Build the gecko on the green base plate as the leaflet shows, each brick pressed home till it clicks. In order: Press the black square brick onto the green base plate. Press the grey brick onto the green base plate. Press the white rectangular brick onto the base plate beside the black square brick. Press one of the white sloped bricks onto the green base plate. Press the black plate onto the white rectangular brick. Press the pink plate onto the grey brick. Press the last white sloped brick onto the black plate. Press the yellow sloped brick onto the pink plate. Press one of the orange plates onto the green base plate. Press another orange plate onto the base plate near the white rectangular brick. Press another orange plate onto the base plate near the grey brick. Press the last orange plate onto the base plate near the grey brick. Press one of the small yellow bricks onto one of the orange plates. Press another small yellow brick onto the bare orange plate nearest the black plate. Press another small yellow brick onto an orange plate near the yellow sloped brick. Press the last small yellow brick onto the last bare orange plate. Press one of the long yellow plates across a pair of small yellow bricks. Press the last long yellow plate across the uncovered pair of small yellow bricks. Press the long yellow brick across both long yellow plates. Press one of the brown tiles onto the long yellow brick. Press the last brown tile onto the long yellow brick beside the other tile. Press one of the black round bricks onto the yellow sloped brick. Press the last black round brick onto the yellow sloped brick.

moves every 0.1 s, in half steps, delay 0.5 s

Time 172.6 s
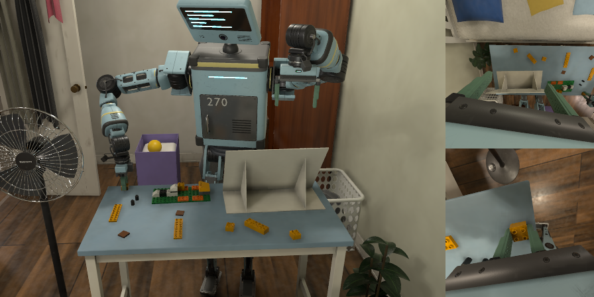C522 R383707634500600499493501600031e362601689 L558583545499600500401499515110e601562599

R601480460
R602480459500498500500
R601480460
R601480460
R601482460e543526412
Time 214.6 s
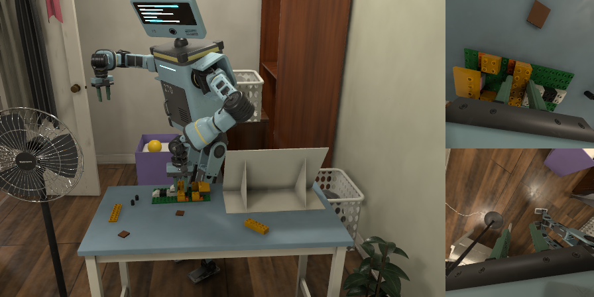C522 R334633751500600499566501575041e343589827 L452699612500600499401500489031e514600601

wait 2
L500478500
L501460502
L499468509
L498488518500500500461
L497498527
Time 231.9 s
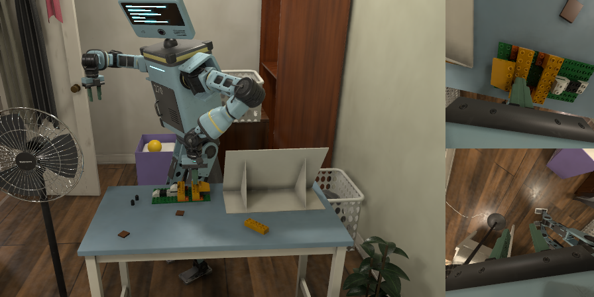C522 R322633751499600499566501575041e331589827 L468690620500600499401500489000e528586615

L529514403500484500540
L535516403500476500540
L543516406498474501540
L552514413497474499500
L566512423499472498500e497508497
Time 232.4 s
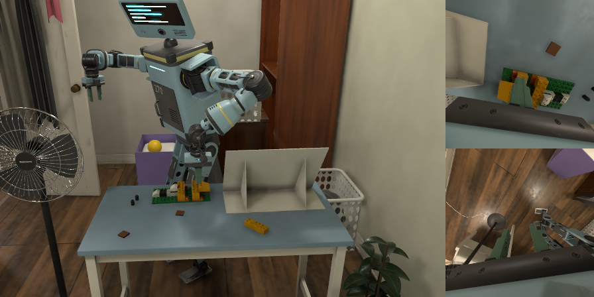C522 R322633751500600499566501575041e331589827 L473684600500600500401500488000e532583619

L577510433500472500500e503510503
L587510449500472500500
L595508458499472498500
L600508470499472498500
L599506474498474501500
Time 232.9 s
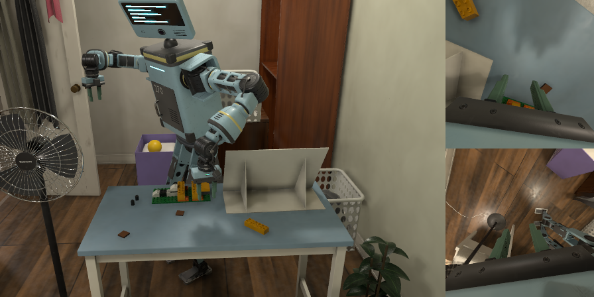C522 R322632751499600499566501575041e331589827 L486688572500600500406500465052e528586615

L600508476498474501500
L594512476500474500500
L576522481500476500500
L557530486499482498500
L531532492499490498500
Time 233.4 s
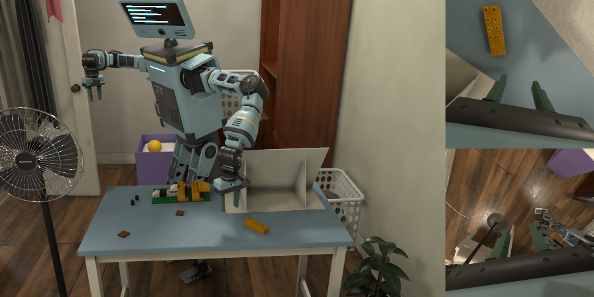C522 R322632751499600499566501575041e331589827 L510690560500600500418500442052e530586617

L512528497
L502518499499498498500
hold
hold
hold
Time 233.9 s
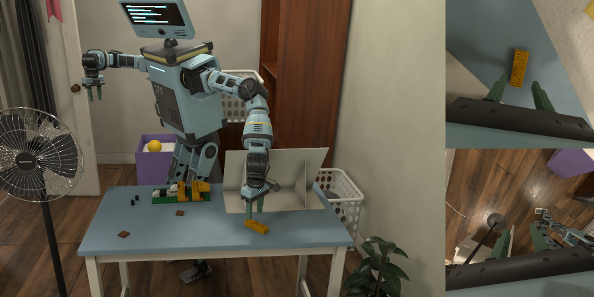C522 R322632751499600499566501575041e331589827 L531696556500600500432500427052e526590613

L498512501
L498524501501498502500
L498530501
L500526500
L500522500
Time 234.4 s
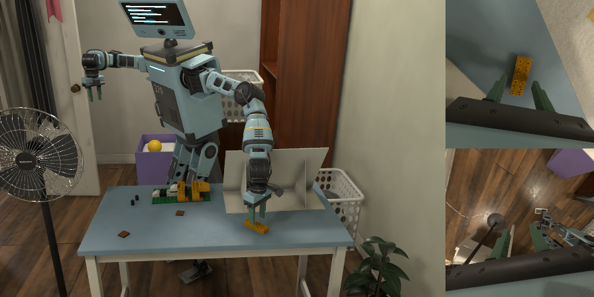C522 R322632751499600499566501575041e331589827 L531699555500600500433500426052e524591612

L500516500
L500510500
L501504502
L501502502
hold
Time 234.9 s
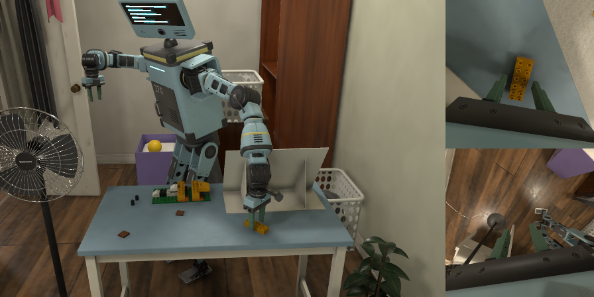C522 R322632751499600499566501575041e331589827 L531705556500600500434500425052e518595607

hold
L500500500500500500460
L500500500500500500460
L500500500500500500460
L500500500500500500468
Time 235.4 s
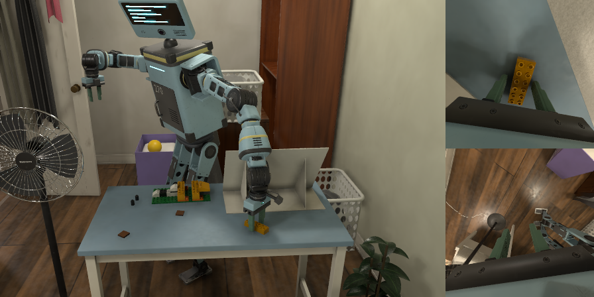C522 R322632751499600499566501575041e331589827 L531707556500600500434500425052e516596606

hold
hold
L492480501500508500500
L483460500500514500500
Re500502500 L470444501500524500500e547466533
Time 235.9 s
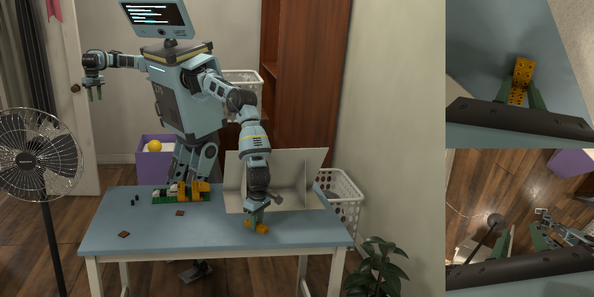C522 R322632751499600499566501575041e331589827 L531707556500600500434500425031e516596606

L451432502500540500500
L434422500500552500500
L419414502500560500500
L410412507500566500500
L403420521502570499500
L396432536503570501500
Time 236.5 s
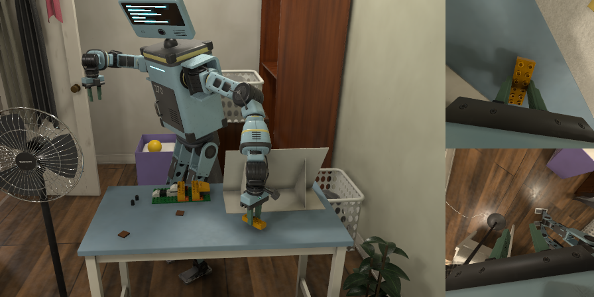C522 R322632751499600499566501575041e331590827 L526698556500600500424500436031e526589613

L394452552503570501500
L393470568502570499500
L396488581502570499500
L401500588501568502500
L412512599501568502500
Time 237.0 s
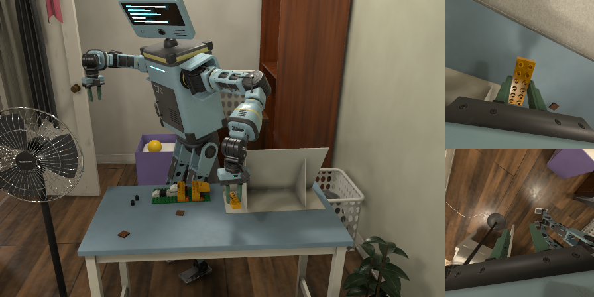C522 R322632751499600499566501575041e331590827 L506677558500600499402500483031e532583619

L423522605503568501500
L439530612503568501500e485512484
L453538615500568500500e483518483
L465544614500566500500
L474548609502562499500
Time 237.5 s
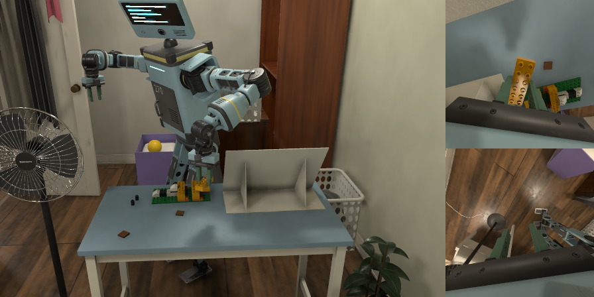C522 R322633751499600499566501575041e331590827 L476670579501600499414501551031e531580618

L482550586503554501500
L488550563501544502500
L494544534500526500500
L497534514500512500500
L501520502
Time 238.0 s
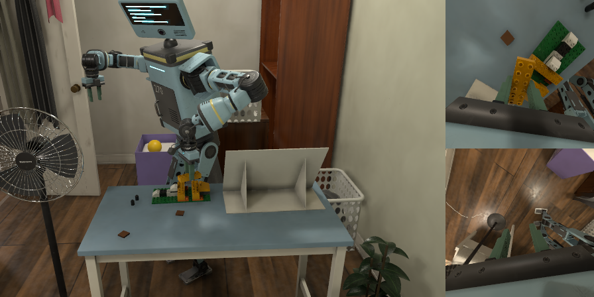C522 R322633751500600499566501575041e331590827 L463679606501600499456501590031e527583614

hold
L500500500
hold
hold
L499502498
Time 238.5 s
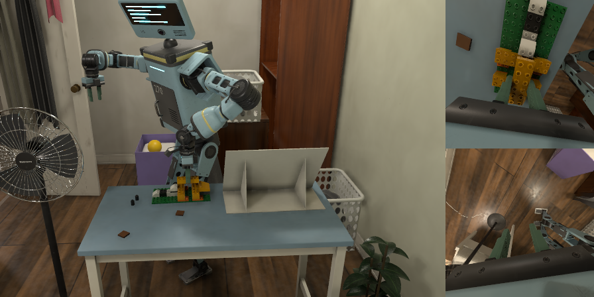C522 R322632751499600499566501575041e331590827 L459691621500600499489501599031e519590608

L499506498
L500510500
L500512500
L500512500
L500514500
hold
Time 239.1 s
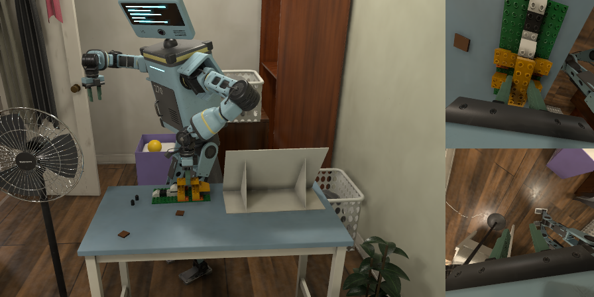C522 R322632751499600499566501575041e331590827 L459692620500600499488501599031e519590608

hold
L500500500
hold
hold
L500504500
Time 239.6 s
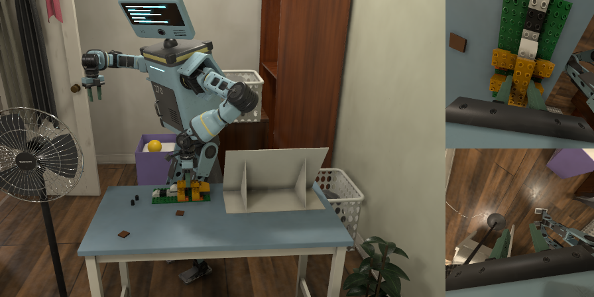C522 R322633751499600499566501575041e331590827 L459695620500600499488501599031e517592607

L500506500
L500508500
L500508500
L500512500
L500518500
L500518500
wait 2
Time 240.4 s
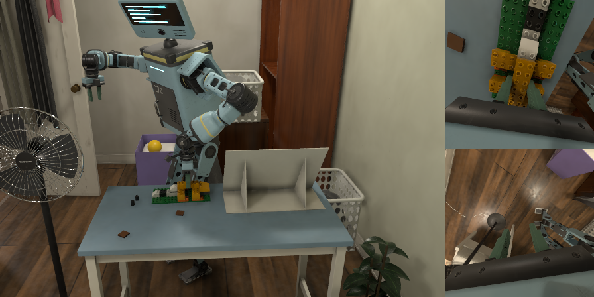C522 R322632751499600499566501575041e331590827 L459696620500600499489501599031e517593606

L500520500
L500524500
L500524500
L502516499
L502504499
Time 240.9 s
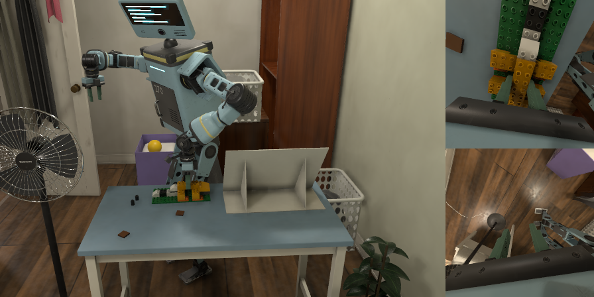C522 R322633751500600499566501575041e331590827 L459697620500600499488501599031e516593606

L502496499
L502494499
L500494500
hold
hold
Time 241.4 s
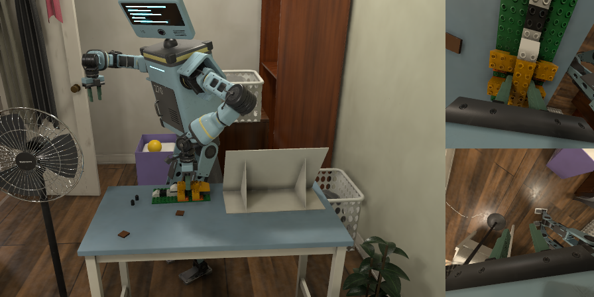C522 R322633751500600499566501575041e331590827 L459698620500600499489501599031e516594606

hold
L500498500500500500510
L500498500500500500509
hold
hold
hold
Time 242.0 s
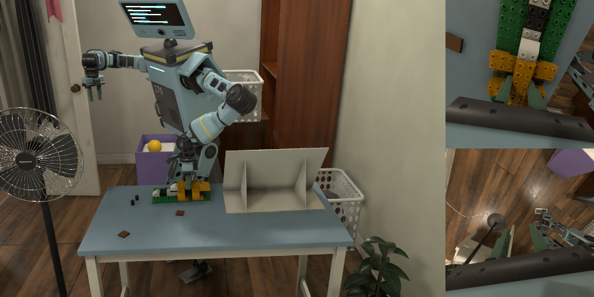C522 R322632751499600499566501575041e331590827 L459698620500600499488501599031e516593606

hold
L500472500
L500444494500502500512
L495448461500506500500
L490470425500512500500
L487496402500514500500
L486514394500514500500
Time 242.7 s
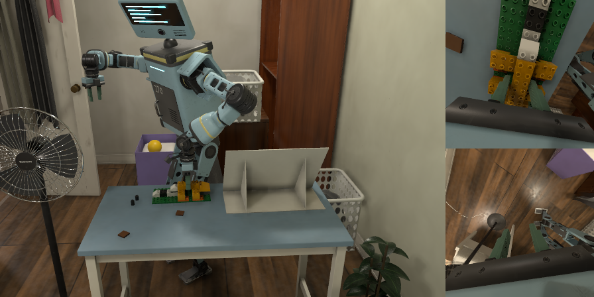C522 R322632751499600499566501575041e331590827 L459697620500600499488501599040e516593606

L484524394500514500500
L485528401500514500500
L490536420500514500500
L493542438498512501500
L498540467
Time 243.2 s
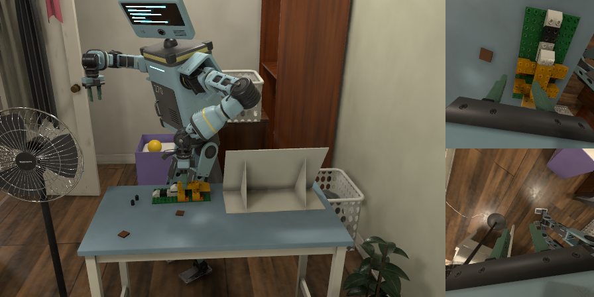C522 R322632751499600499566501575041e331590827 L457689601500600499498501600052e519589608

L499532487500502500500
L499518498
L501508502
hold
hold
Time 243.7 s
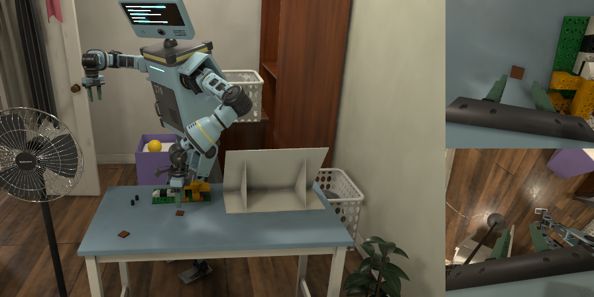C522 R322632751499600499566501575041e331590827 L454699581500600499509501600052e511596603

L500510500
L497520499498502501500
L497524499
L500522500
L500516500
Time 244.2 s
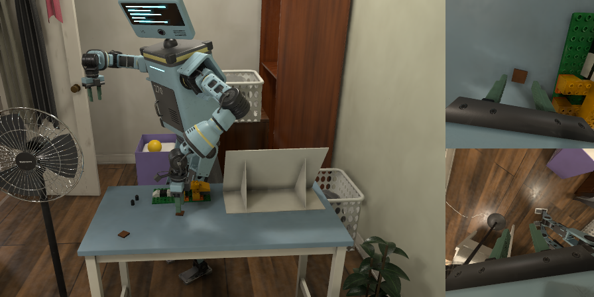C522 R322632751499600499566501575041e331590827 L455701581500600500509500600052e509597603

L500512500e490500495
L500508500
L499504498500500500500
hold
L500500500
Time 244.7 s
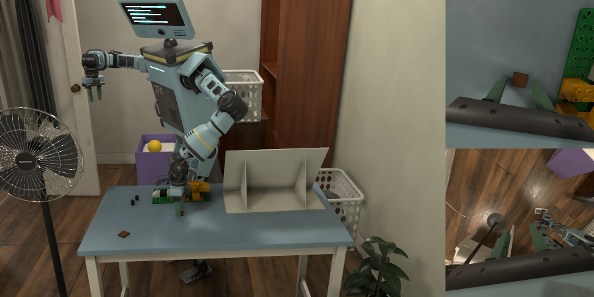C522 R322632751499600499566501575041e331590827 L454706581499600499510501600052e508599602

L500498500500500500460
L500500500500500500460
L500500500500500500460
L500500500500500500466
hold
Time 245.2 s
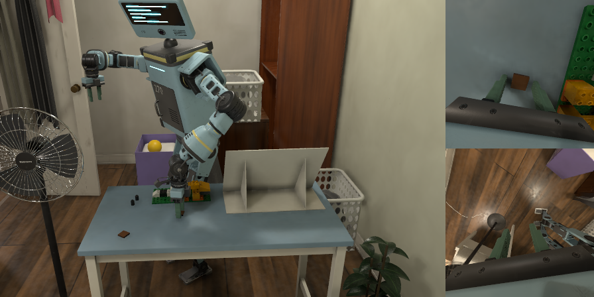C522 R322633751499600499566501575041e331589827 L454708581500600499510501600052e506599601

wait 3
L498474507500498500500
L498448518500496500500
L496436545500492500500
L496440572500488500500
L494446588500486500500
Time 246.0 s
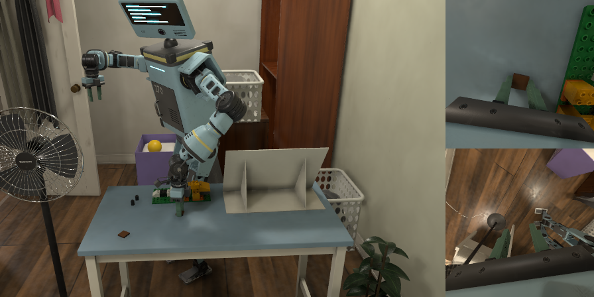C522 R322632751499600499566501575041e331589827 L454708581500600499510501600031e506599601

L493454593502484499500
L493460593502486499500
L494466590502486499500
L493482582502488499500
L496500566502490499500
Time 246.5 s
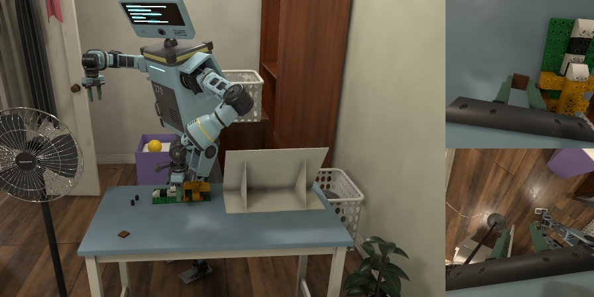C522 R322632751499600499566501575041e331589827 L453693595499600498501502600031e515592605

L498518539
L499524513501498502500
L499518503
hold
hold
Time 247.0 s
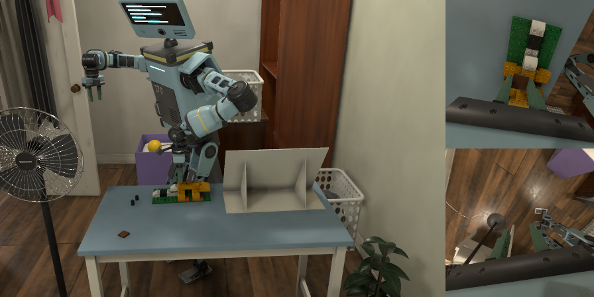C522 R322633751499600499566501575041e331589827 L452686618500600499489501599031e516591606

hold
L502502499
L502506499
L502510499
L500510500
L500508500
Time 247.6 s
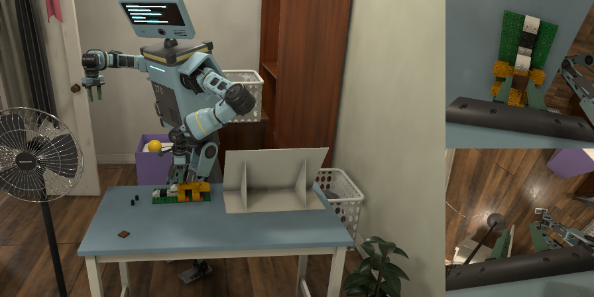C522 R322632751499600499566501575041e331589827 L451690619499600499488501599031e515593605

L500508500
L500508500
L500508500
L500510500
L502512499
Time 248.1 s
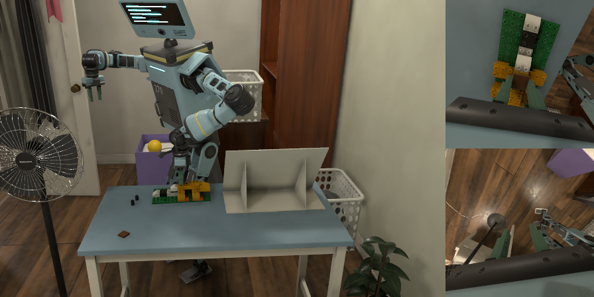C522 R322632751499600499566501575041e331589827 L452692619499600499488500599031e514594605

L502512499
hold
hold
L500512500
L500516500
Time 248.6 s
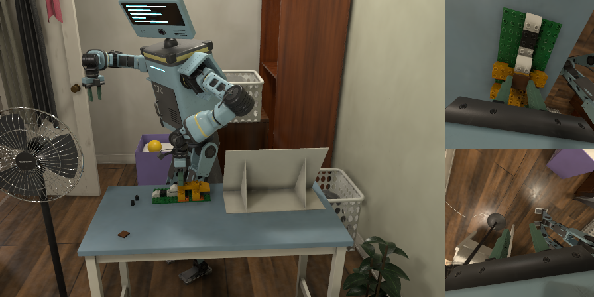C522 R322633751499600499566501575041e331589827 L452693619499600499488501599031e513595604

hold
hold
L502510499
L502504499
L500502500
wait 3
L500502500500500500510
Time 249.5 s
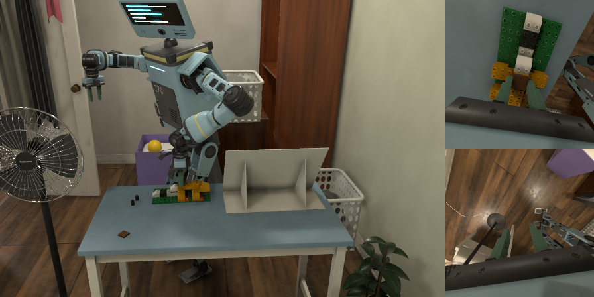C522 R322633751500600499566501575041e331590827 L452693619499600499488501599031e513595604

L500502500500500500509
hold
hold
hold
hold
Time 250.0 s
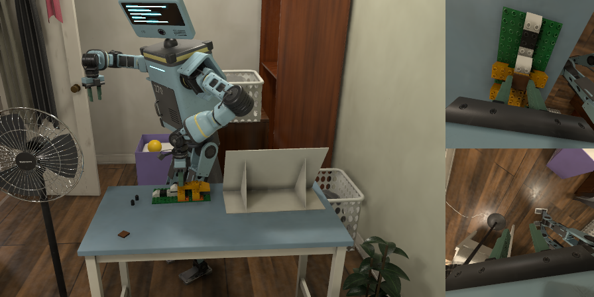C522 R322632751499600499566501575041e331589827 L452693619499600499488501599032e513595604

L498476494
L492454486
L477452462
L462466442
L458482437
L464496447
L479512469
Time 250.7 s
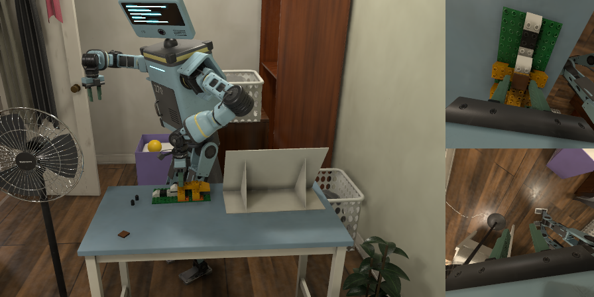C522 R322632751499600499566501575041e331589827 L451692619499600499488501599040e514594605

L494520490
L502516499
hold
hold
hold
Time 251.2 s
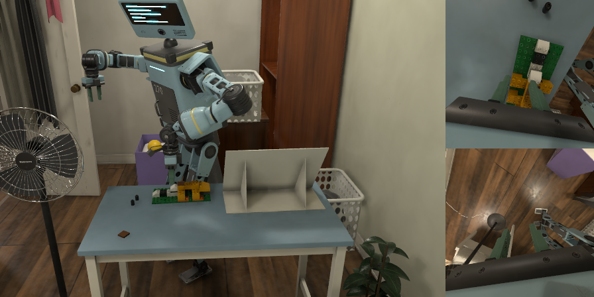C522 R322633751499600499566501575041e331589827 L442684605499600499488501599040e510594603

B502498503
B510492510
B521485520
B531478529
B538472536
B541470539
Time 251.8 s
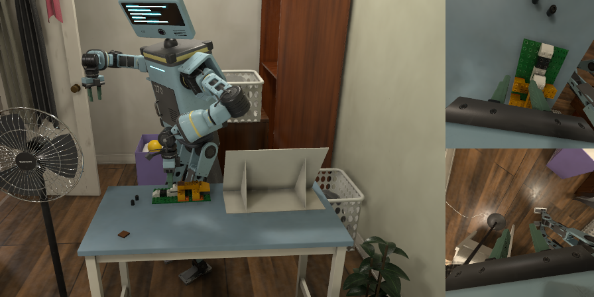C522 R322632751499600499566501575041e331589827 L442687604499600499488501599040e510595603

B540471539
B536474535
B529479528
B520486519
B509494509
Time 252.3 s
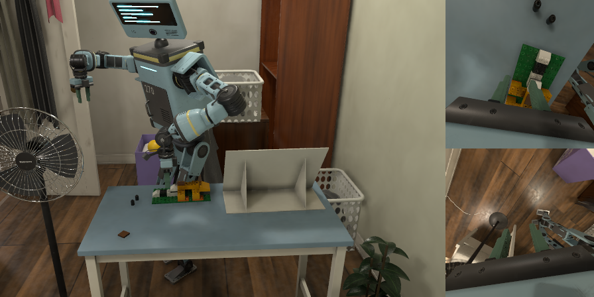C522 R302633739500600499559501581041e301589814 L437687605499600499479501598040e503595611

hold
hold
hold
hold
hold
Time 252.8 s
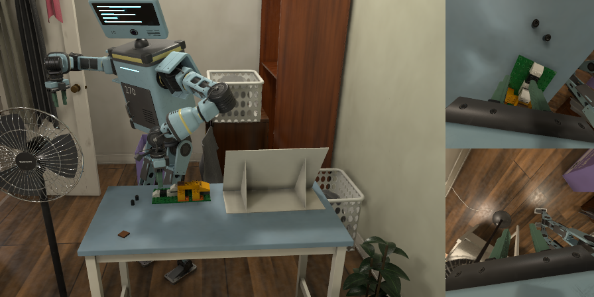C522 R282633724500600499550501587041e277589801 L430687606500600499469501595040e497595618

hold
hold
L493486481500510500512
L480476457500520500500
L470486432500528500500
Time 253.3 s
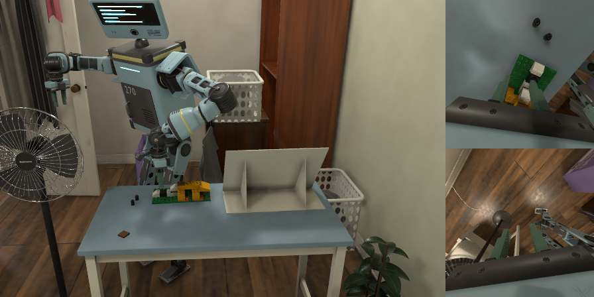C522 R283633725500600499550501587041e278589801 L431687606499600499469501595040e498595618

L463502415500532500500
L460512407500534500500
L459516404500534500500
L459518406500534500500
L459518406498536500500
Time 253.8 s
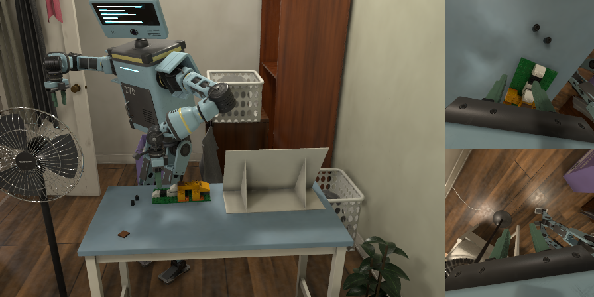C522 R283632725500600499550501587041e278589801 L428684600499600499478501598052e495596616

L459518406498536498500e424524472
L459518406498536498500e416522474
L462520409498534500500e413524480
L465524415498532500500
L470532430498528500500
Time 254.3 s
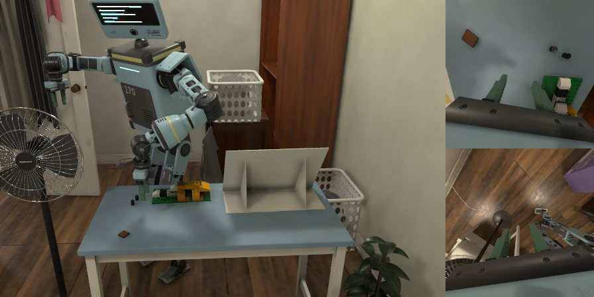C522 R283632725500600499550501587041e278589801 L417687575499600500510500600052e478604608

L476540445498524500500
L488538468498516498500
L496534487498508498500
L501522496
hold
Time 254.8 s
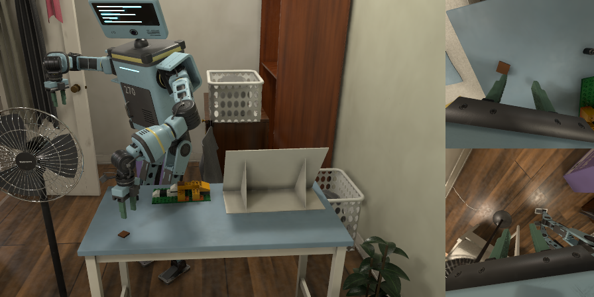C522 R283632725500600499550501587041e278589801 L407693551499600500540500592052e454611603

hold
hold
L504502497
L507506493
L505512495500498500500
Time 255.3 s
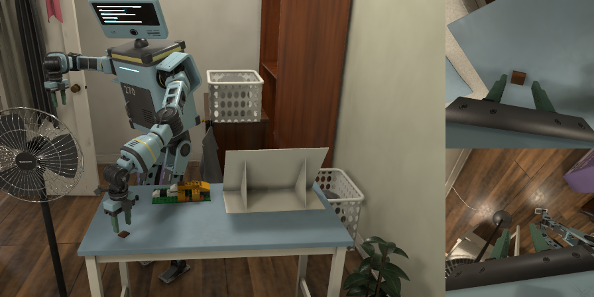C522 R283632725500600499550501587041e278589801 L405701545500600500549500587052e445616604

L502518498
L502520498
L502520500
L500518500
L500514500
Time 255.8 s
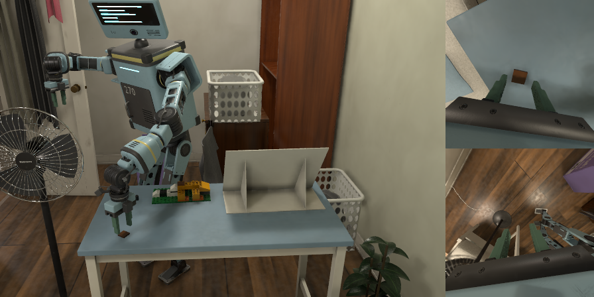C522 R283632725500600499550501587041e278589801 L406702544500600500549500587052e443617604

L498508500
L500504500
L500502500
hold
L500500500500500500460
